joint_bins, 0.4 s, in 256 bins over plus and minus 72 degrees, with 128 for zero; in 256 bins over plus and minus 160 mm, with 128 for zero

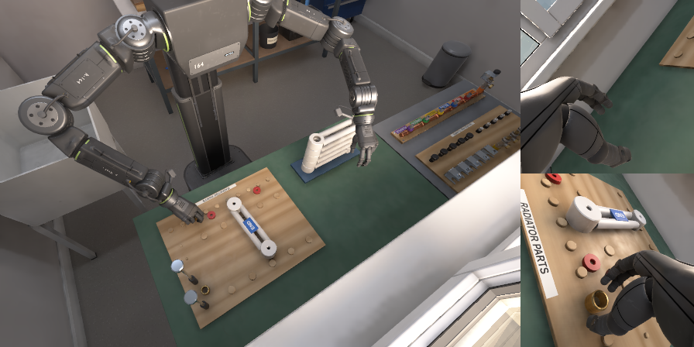R joints 54 75 -98 105 47 -16 25, 422 -317 814, 0 1 -100, 86 51 0, 41, tips 13 12 105, 20 67 106, 5 65 105, -9 34 56, -18 33 50. L joints 59 52 -70 86 65 -37 10, 626 240 953, 15 -8 -98, -89 43 -17, 55, tips 13 -6 105, 20 -73 106, 5 -73 105, -8 -34 56, -18 -33 50. Torso joints 788. Base. Camera 838 -348 1642, -43 33 -84, 59 81 2

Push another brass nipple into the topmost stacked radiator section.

128 128 128 127 128 128 128 86 128 131 128 128 122 128 128 123 128 128 128 128 128 128 128 128 128 128 128 128 128 128 173 128 128 128 128 128 128 128 128 128 128 128 128 128 128 128 128 128 128 128
